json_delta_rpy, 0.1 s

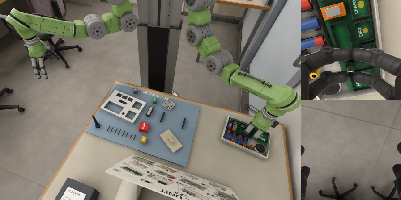R 335 -521 947, 0 0 -100, 99 11 0, 126, tips 18 -74 147, 18 74 147, -18 74 147, -18 -74 147. L 468 528 835, 0 0 -100, -84 54 0, 0, tips 18 7 130, 18 -6 130, -18 -11 131, -18 12 131. Base. Camera 922 140 1579, -59 -12 -80, -19 98 0

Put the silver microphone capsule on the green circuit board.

{"left": {"position": {"x": 0.0, "y": 0.0, "z": -0.4}, "rotation": {"roll": 0.3, "pitch": 0.0, "yaw": 0.0}}}
